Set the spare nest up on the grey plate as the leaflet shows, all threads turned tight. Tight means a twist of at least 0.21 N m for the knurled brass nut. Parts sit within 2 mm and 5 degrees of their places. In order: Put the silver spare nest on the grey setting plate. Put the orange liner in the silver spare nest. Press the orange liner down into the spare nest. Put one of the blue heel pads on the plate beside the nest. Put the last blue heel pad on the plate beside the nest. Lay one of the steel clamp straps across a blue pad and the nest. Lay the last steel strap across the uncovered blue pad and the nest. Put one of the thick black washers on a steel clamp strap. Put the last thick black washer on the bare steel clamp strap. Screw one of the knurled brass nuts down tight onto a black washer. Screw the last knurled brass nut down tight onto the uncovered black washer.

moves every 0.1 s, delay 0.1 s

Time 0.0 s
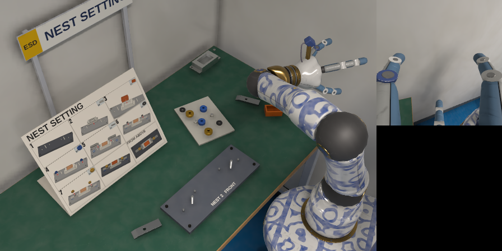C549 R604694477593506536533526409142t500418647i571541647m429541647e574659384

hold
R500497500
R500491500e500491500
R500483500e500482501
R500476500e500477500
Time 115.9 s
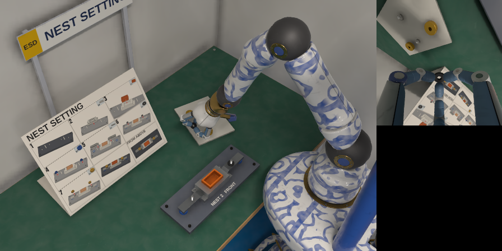C549 R506774485456585529460510409016t500483632i515509632m488507633e555647440

R509499455500486495500
R507501455497486491500
R504502454496486488500
R501503454496486487500
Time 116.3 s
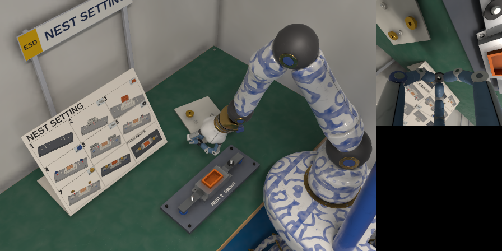C549 R509774468458589521477512403016t500483632i515509632m488507633e559643433

R499504454496485487500
R496506455496485487500
R492507455496485486500
R488508457496485486500
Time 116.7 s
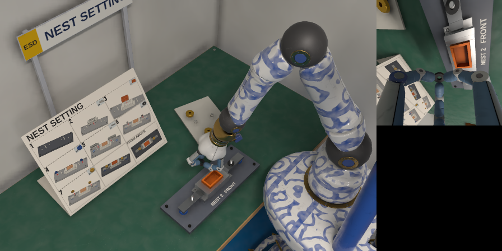C549 R509776449472596509500509400016t500483632i515509632m488507633e560643435

R485510460496485487500e482514513
R485512467497486487500e477517510
R487512474498488487500e476519510
R491510484498491489500
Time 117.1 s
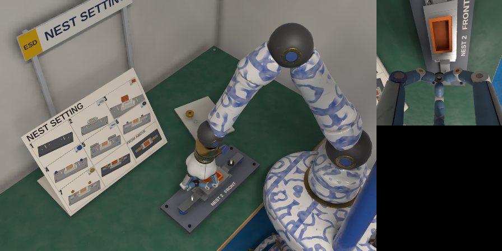C549 R504781432493600502524503403016t500483632i515509632m488507633e551649439

R494509490498494492500
R497507494499497496500i496496497m502498499
R498505498
hold
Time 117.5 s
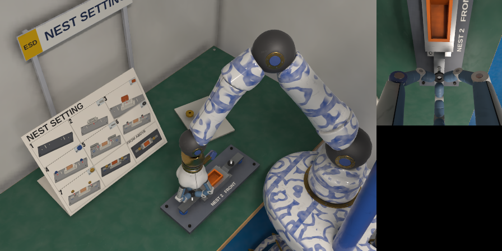C549 R503784429500600500529500404016t500483632i515509632m488507633e546654441

R500501500
hold
hold
hold
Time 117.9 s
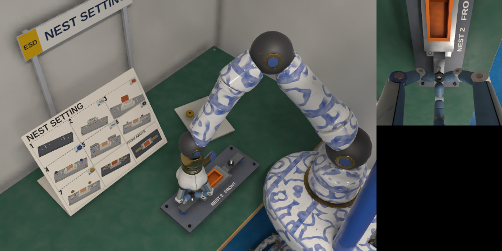C549 R503785429500600500529500404016t500483632i515509632m488507633e546654441

R500503502498500501500
R501506503496500502500
R501507503496500502500
R501506502497500502500
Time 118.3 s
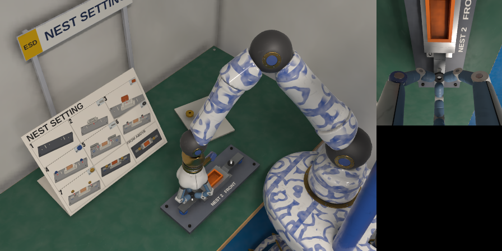C549 R503787430498600495529496404016t500483632i515509632m488507633e546655444

R501505501498500501500
R501505500
R500504500
R500504500
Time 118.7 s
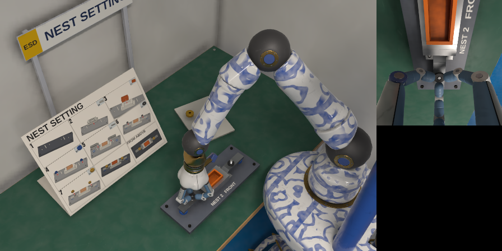C549 R503789430497600494529495404016t500483632i515509632m488507633e545656446

R500505500
R500506500
R500505500
R500504500
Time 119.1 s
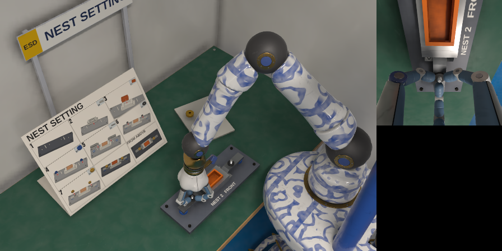C549 R503791430498600494529495405016t500483632i515509632m488507633e544658446

R500503500
R500502500
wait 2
Rt500502499i498498498m501499499
R500500501t500501500i499500500m501500500
Rt500499500i501501500m499501500
R500499500t500498500i502501500m498501500
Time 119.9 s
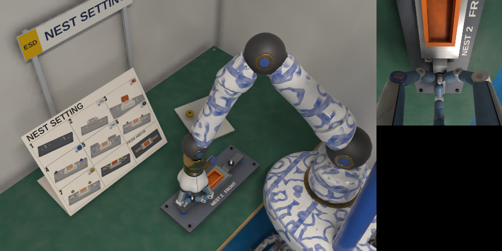C549 R503792430497600494529495404017t500482632i516509632m488507633e543658445

Rt500497500i503501500m497501500
Rt500494500i505503500m492504500
Rm493505500
hold
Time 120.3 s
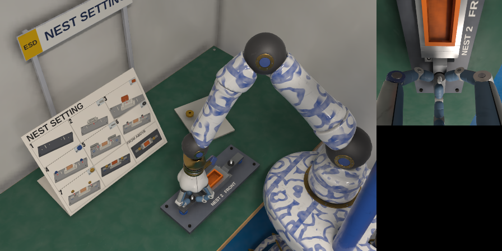C549 R503792430497600494529495404029t500477632i520511632m481511633e543658445

hold
R500497500
R501494500
R501490500
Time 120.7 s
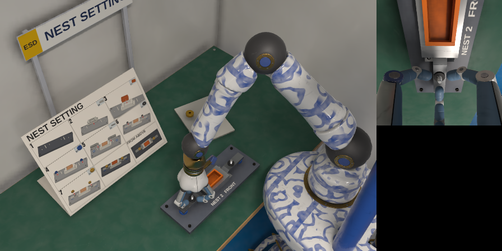C549 R503791430497600494529495404032t500476632i521512632m479512633e544657445

R500487500
R500485500
R500484500
R500485500
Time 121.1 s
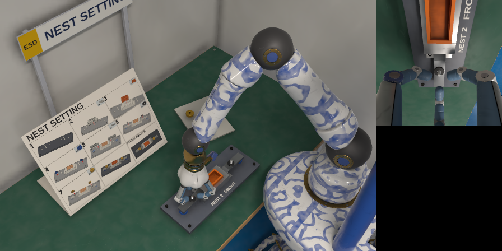C549 R503785430497600494529495404032t500476632i521512632m479512633e548654446

R500485500
R500488500
R500492500
R500496500
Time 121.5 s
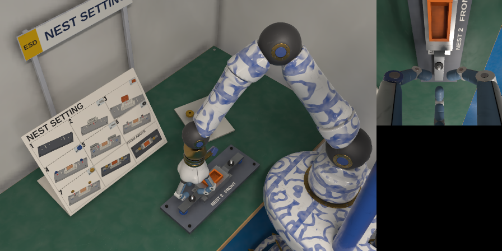C549 R503780430497600494529495405032t500476632i521512632m479512633e551651446

hold
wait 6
Rt500498502i502501502m498501502
Rt500486511i513507511m487507510
Rt500465516i531518516m469518516
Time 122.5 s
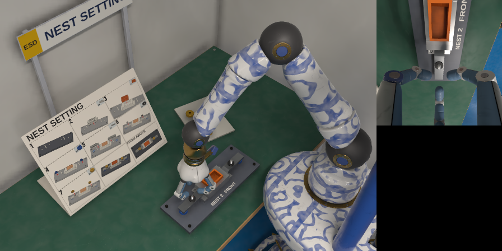C549 R503780430497600494529495404046t500469639i527515639m473516639e552651446

Rt500450512i541524513m458524512
Rt500457504i538522504m462522504
Rt500473498i524514498m476514498
hold
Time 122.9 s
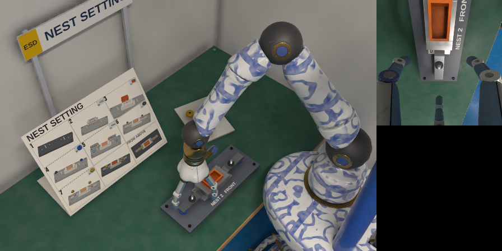C549 R503780430497600494529495404139t500421648i567539648m433539648e552651446

hold
hold
R500495503499500504500t500509500i495497500m505497500
R501489507497501508500t500513500i490494500m510494500
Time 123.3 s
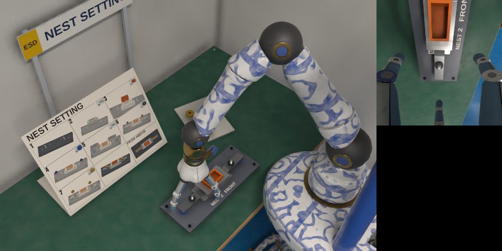C549 R503779430496600493529495405142t500419647i569540647m430540647e553650446

R502484515495501513500t500512500i490494500m510494500
R502483524495501516500t500509500i490494500m509495500
R502483533496502517500t500506500i490494500m509495500
R503484540497502517500t500505500i490494500m509494500
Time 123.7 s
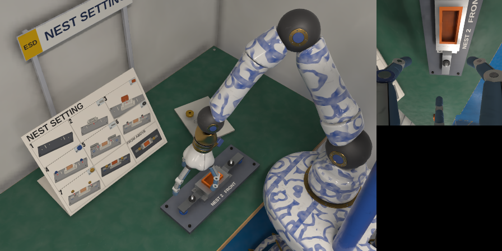C549 R503771441472595487528495404112t500435647i555531647m444532647e566645454

R503486544498502518500t500505500i490494500m509494500
R503488546499503519500t500506500i490494500m509495500
R503490547501504519500t500507500i490494500m510495500
R502491547503504518500t500508500i490494500m510495500
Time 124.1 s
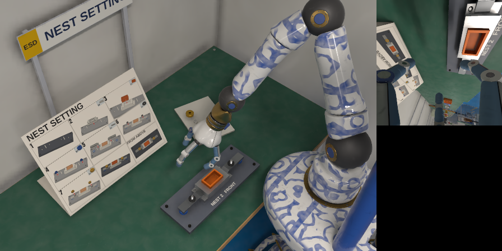C549 R502766460447584488524501403090t500442647i543525647m455526647e582647469

R502493546504504516500t500508500i490494500m510494500
R502495545505504512500t500509500i490494500m510494500
R501498545506504507500t500508500i489494500m510494500
R500500545506504502500t500509500i490494500m511494500
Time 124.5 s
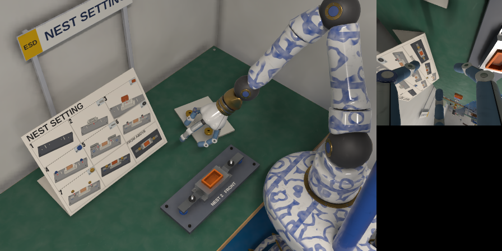C549 R502764476435576495519510402069t500451647i533519647m465520647e593652478

R500503545505504495500t500512500i495497500m505497500
R500505545505504490500t500512500i496498500m505497500
R498508545504504486500t500513500m504498500
R498510545502504482500t500502499i495497499m505497499
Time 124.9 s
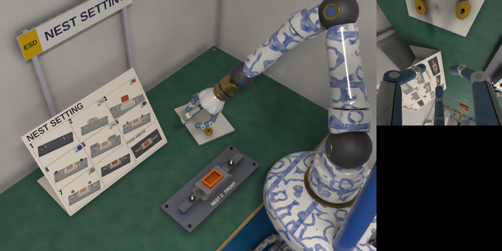C549 R501767495444583503516515402050t500465647i527515647m472516647e590654481

R498512545501503480500t500504498i492495497m509495497
R498514544500503480500t500502499i499500499m501499499e469518509
R498516543500503481500t500507499i497499499m504498499
R497519541499503481500t500507499i497498499m504498499
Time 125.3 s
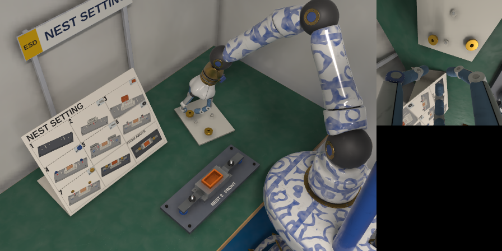C549 R501774516472596505516510402038t500470646i522513645m478513645e579662485

R498521535498502481500t500500501i503502501m497502501
R498522526497502481500t500499501
R498519516497502484500
R498516509498501488500
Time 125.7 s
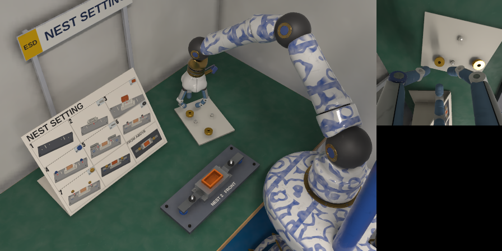C549 R501782525494600501516502401042t500470646i525514646m475515646e566678490

R499511504499500493500
R500506501
R500502500
R499501500
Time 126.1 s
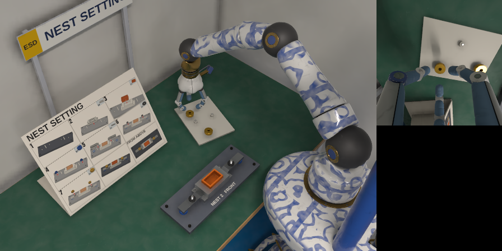C549 R501785527501600500516500401043t500470646i525515646m474515646e562682490

R499501500
hold
hold
hold
R500504499
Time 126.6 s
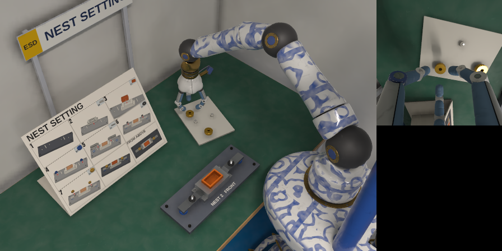C549 R501785527501600500516500401043t500470646i525515646m474515646e562683490

R500509498
R500512497
R499513498500500501500
R499514499
